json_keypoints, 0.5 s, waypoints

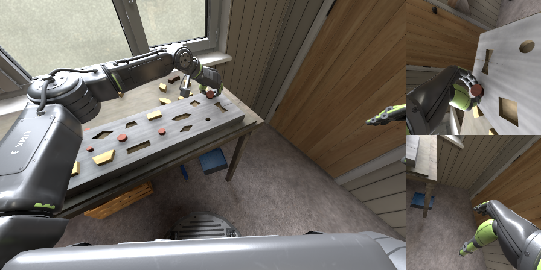R 279 -471 160, 1 0 -100, 99 -16 1, 96, tips 15 -12 123, 21 106 124, 4 106 125, -13 107 122, -28 104 102. L 615 -59 75, 49 -2 -87, 6 100 1, 25, tips 15 -26 124, 24 -68 125, 6 -65 125, -10 -41 57, -21 -41 52. Base. Head -2 51. Camera 96 -6 425, 63 -2 -78, -4 -100 0
{"right": {"points": [277.6, -471.1, 280.1, 221.5, -461.3, 159.6, 335.9, -480.2, 160.6], "thumb": [14.9, -12.1, 123.1], "index": [21.1, 105.7, 124.2], "middle": [4.0, 106.3, 125.3], "ring": [-12.5, 106.7, 121.6], "little": [-28.1, 104.4, 102.2]}, "left": {"points": [556.5, -55.9, 179.2, 616.8, -36.2, 74.9, 614.0, -81.5, 74.6], "thumb": [15.2, -26.4, 124.0], "index": [24.2, -68.2, 125.4], "middle": [6.4, -65.3, 124.6], "ring": [-9.7, -41.4, 56.8], "little": [-21.4, -40.8, 51.9]}, "base": [0.0, 0.0, 0.000], "head": [-0.041, 0.893]}

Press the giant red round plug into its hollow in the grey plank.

{"right": {"points": [278.2, -471.2, 279.9, 222.2, -461.3, 159.3, 336.6, -480.2, 160.4]}, "left": {"points": [579.9, -57.1, 191.0, 620.5, -43.6, 77.8, 618.5, -74.3, 77.6], "thumb": [17.1, -52.3, 115.0], "index": [21.7, -51.7, 120.3], "middle": [5.7, -52.5, 119.4], "ring": [-10.6, -42.7, 55.5], "little": [-21.3, -41.5, 51.3]}}
